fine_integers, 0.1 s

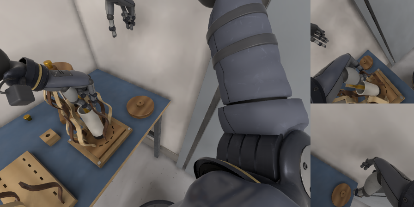R 626 -292 383, 0 0 -100, 34 -94 0, 72, tips 15 3 125, 24 90 126, 7 90 125, -10 40 66, -21 39 59. L 451 -66 266, 1 -8 -100, -15 99 -8, 0, tips 15 -40 124, 16 -54 126, 7 -45 63, -10 -43 56, -22 -42 51. Base. Camera 113 -49 569, 53 -42 -73, -62 -79 0
62553,-29194,38278,30902,5431,-12,7165,1464,332,12454,2414,8984,12556,670,9009,12531,-977,4011,6605,-2103,3854,5937,45076,-6555,26625,-2319,31289,-1240,0,1454,-3955,12437,1620,-5358,12564,659,-4482,6258,-999,-4257,5603,-2173,-4159,5110,0,0,0

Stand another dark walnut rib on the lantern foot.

62544,-29174,38271,30905,5434,-16,7160,1460,361,12455,2412,9001,12555,667,9026,12533,-984,4011,6601,-2056,3843,5873,47381,-10639,26209,-1629,31283,-1329,46,1844,-5866,11723,2028,-3464,11761,658,-4484,6251,-1011,-4285,5585,-2135,-4158,5107,-6,-5,-1
